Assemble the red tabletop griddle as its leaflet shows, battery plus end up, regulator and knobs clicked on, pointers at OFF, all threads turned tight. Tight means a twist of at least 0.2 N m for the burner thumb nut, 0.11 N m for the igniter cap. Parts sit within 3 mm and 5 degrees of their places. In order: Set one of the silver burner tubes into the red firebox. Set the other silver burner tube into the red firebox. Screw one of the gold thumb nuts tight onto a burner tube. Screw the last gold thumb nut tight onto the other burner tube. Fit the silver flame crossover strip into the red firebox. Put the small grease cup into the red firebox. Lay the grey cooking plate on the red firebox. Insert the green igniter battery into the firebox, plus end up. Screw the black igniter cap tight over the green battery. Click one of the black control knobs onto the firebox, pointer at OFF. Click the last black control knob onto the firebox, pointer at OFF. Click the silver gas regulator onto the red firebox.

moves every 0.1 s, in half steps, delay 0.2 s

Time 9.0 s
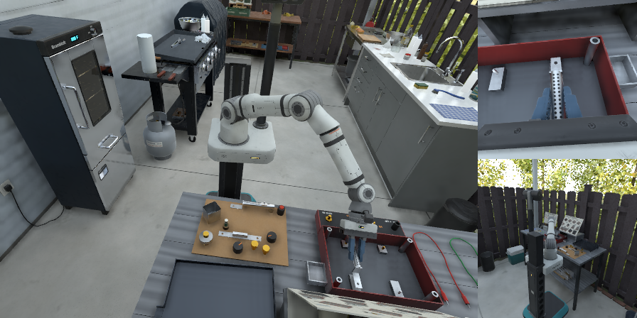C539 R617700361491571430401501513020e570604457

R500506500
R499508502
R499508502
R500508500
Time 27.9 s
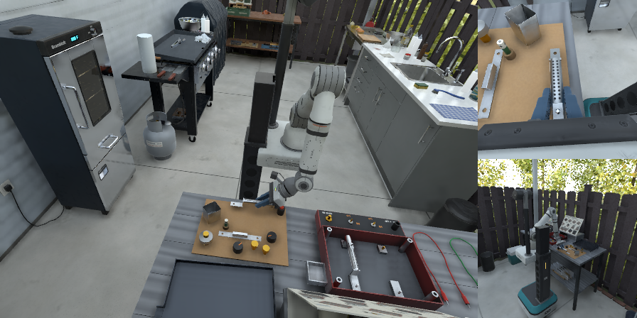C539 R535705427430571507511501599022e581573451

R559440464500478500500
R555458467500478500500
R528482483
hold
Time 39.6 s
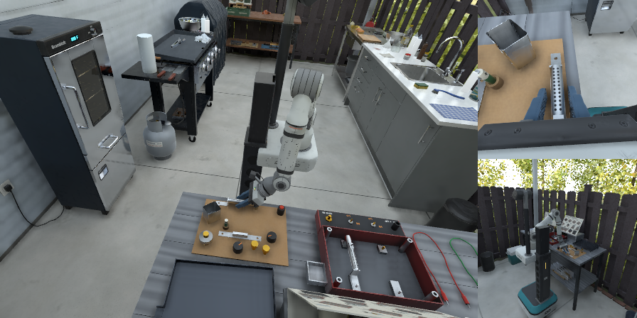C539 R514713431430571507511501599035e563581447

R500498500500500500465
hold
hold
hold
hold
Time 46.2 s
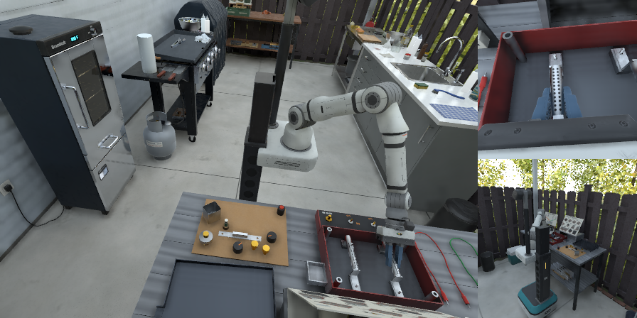C539 R652705358491570430401500513020e630588447

hold
hold
hold
hold
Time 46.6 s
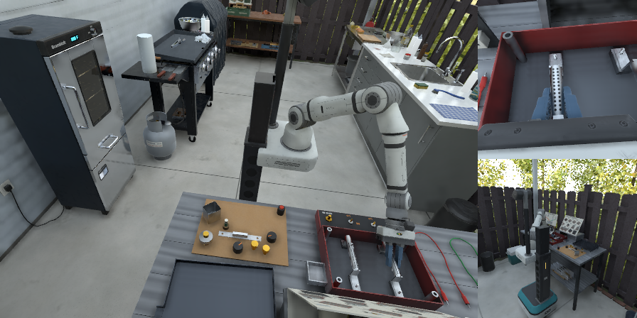C539 R652705358491571430401500513020e630588447

hold
R499500502501500498510
R499500502501500498509
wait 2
R500498500
R500490500
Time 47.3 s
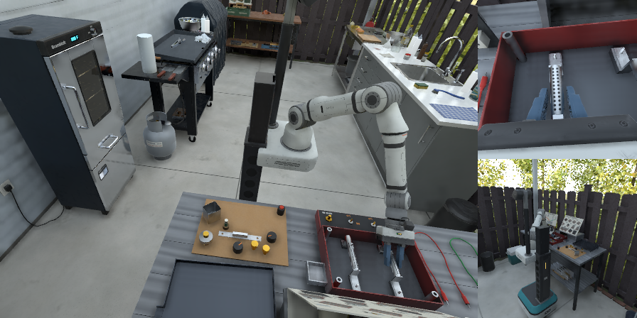C539 R652705359492571430401501513029e629588447

R498480499
R498466499
R491456500502504501511
R474450501502508501500
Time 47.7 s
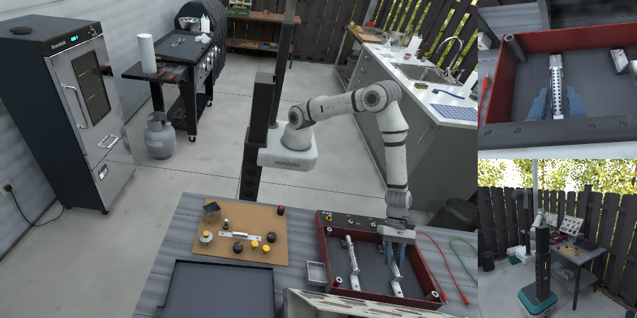C539 R651702358492571430401501513029e628585449

R454454504503516499500
R429464508505524498500
R412474510508532498500
R400484511511536497500
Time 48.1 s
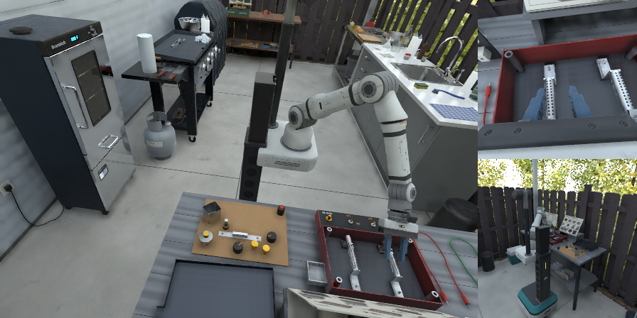C539 R644692359486572432402501522040e623578453

R395494515511538497500
R396502518512540495500
R396506518515540494500
R397506516515540494500
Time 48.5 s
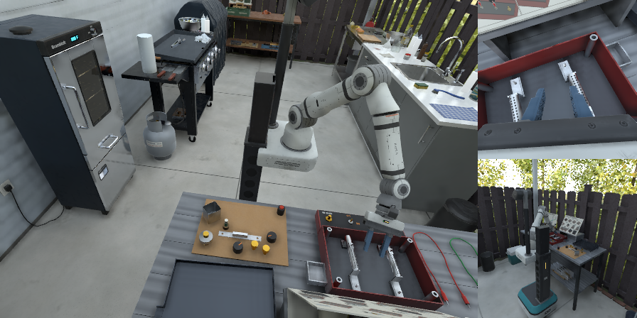C539 R625689361473577442410501544040e617575453

R397506516514542492500
R398506519513542489500
R401506518512542486500
R402506519513542484500
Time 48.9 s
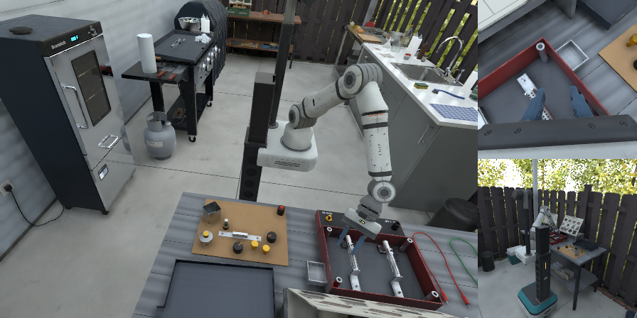C539 R600691365462585463430500572040e605575450

R402508519512542482500
R403506517511542481500
R403506517510542478500
R407508514508542477500
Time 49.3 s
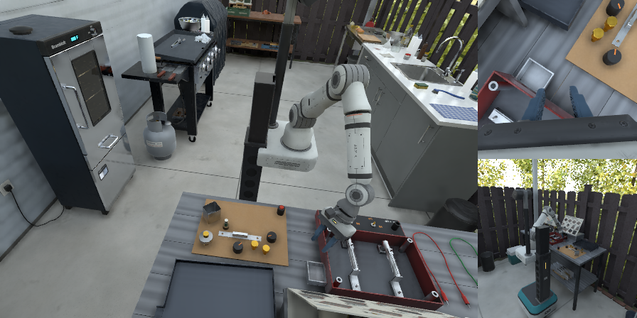C539 R578692369466592483456500590040e592576448

R407512514506540476500
R410516514504540472500
R414520514502538471500
R423522510502532476500
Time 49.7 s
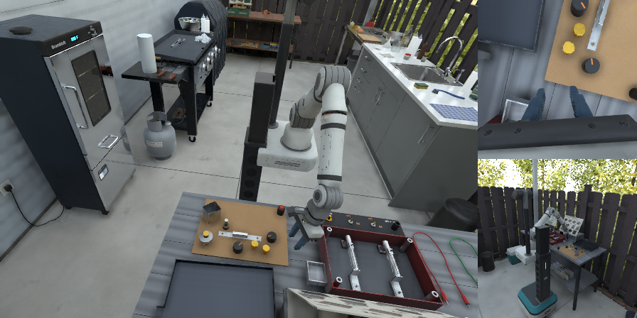C539 R560694372478597496482500598040e581578446

R439520507502526480500
R459514504499518486500
R475508504498510492500
R490502501499504497500
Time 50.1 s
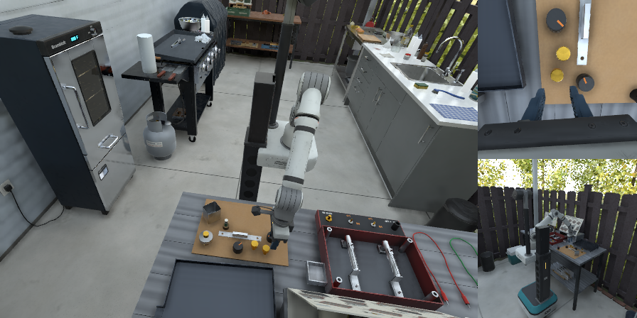C539 R542699375498600501509499600040e565584444

hold
hold
hold
R500506500
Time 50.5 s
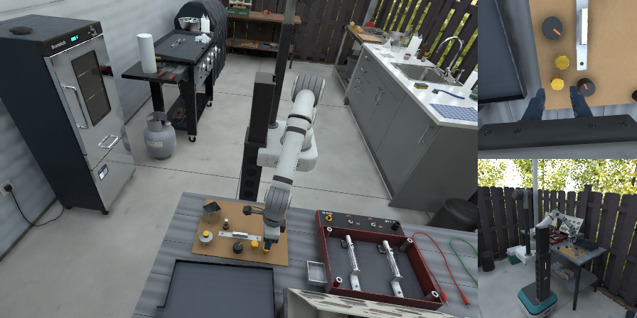C539 R540700375500600500511500599040e564584444

R502512501
R502522501
R502530501
R502534501
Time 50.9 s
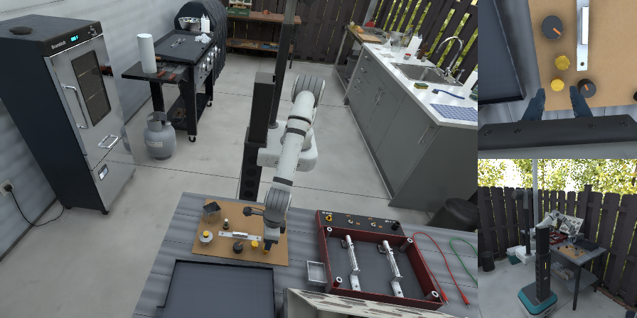C539 R540701375500600500511500599040e564585444

R502534501
R500532500
R500528500
R500520500
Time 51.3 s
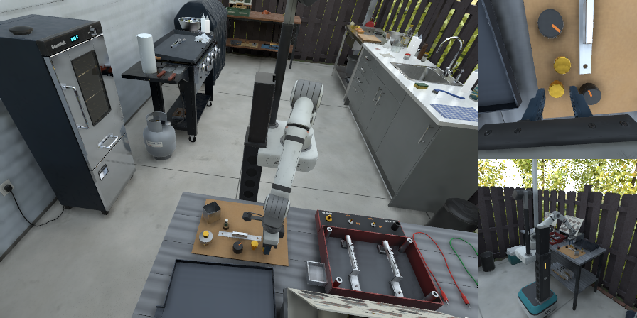C539 R541710375500600501511499599040e563589440

R500512500
R500506500
hold
hold
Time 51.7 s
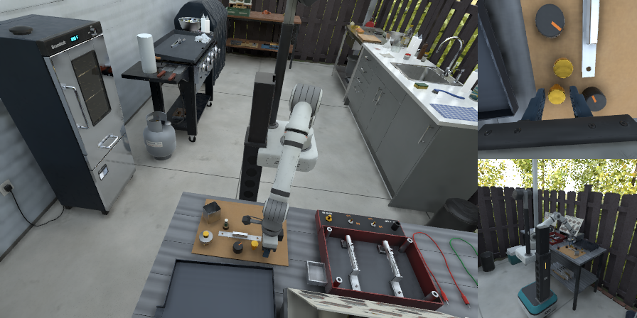C539 R541713375500600500511500599040e563591439

hold
R500498500500502500460
hold
R500500500500500500500
hold
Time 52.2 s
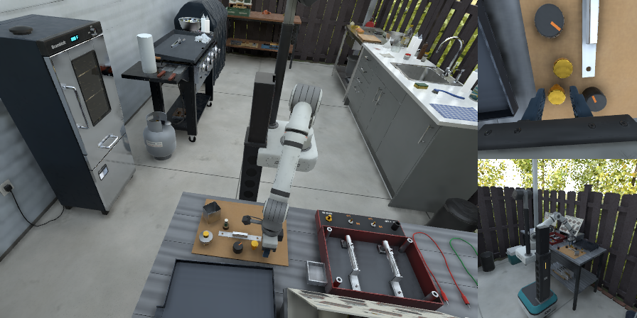C539 R541713375500600500512500599038e563591439

hold
hold
R500496500
R500488500
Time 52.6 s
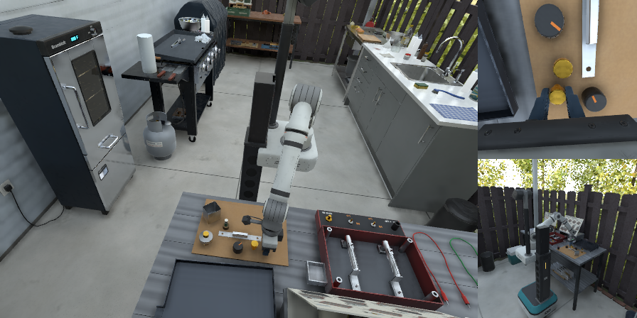C539 R541713375500600500512500599026e563591439

R504476497500498500500
R512460495500494500500
R526446490501490498500
R541434484501484498500
